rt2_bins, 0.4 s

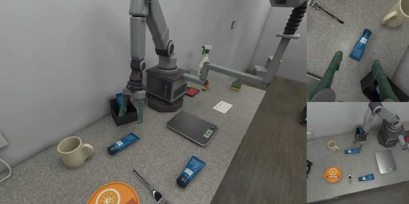R 352 78 131, 32 8 -94, 21 -98 -2, 80. Camera 682 477 539, -64 -54 -54, -65 76 2

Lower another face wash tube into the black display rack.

0 138 131 118 138 87 97 52
